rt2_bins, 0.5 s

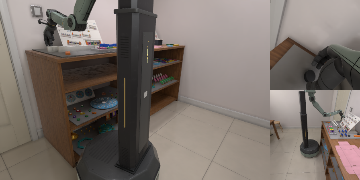R 798 -167 929, 0 0 -100, 94 -34 0, 52, tips 19 21 149, 31 92 150, 8 92 150, -13 48 79. Base. Camera -483 756 1045, 41 -84 -35, -89 -45 2

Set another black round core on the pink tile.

0 128 128 114 128 128 128 139 128 128 128 128 128 128 128 128 128 128 128 128 128 128 128
